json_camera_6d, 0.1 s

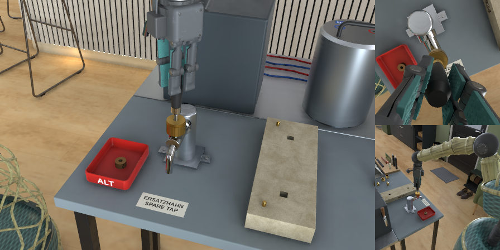R -20 -84 712, -2 81 59, 52 52 -68, 22. Camera 595, 3 -81 -59
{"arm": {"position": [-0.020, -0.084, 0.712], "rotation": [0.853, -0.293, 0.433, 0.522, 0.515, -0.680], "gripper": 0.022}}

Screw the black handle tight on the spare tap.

{"arm": {"position": [-0.020, -0.085, 0.712], "rotation": [0.993, -0.044, 0.107, 0.112, 0.581, -0.806], "gripper": 0.000}}
